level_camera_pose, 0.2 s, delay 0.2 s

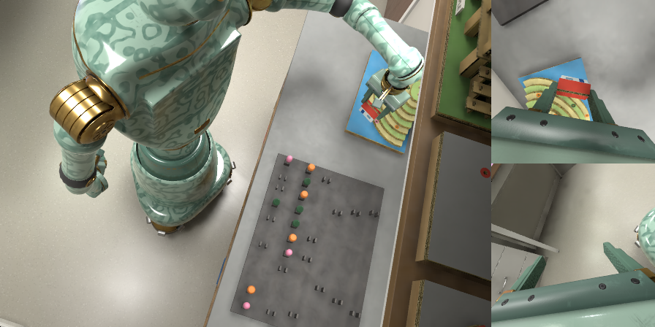R -456 1415 541, -42 53 74, 87 47 16, 110. L 493 976 555, 1 100 -1, -61 1 79, 57. Base. Camera 1945, 11 93 35, 99 -11 0
R386854385458553574587547516110 L623744389501600499439501579057 B500500500

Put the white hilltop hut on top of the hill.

L623744389501600499439502579055 B459572430
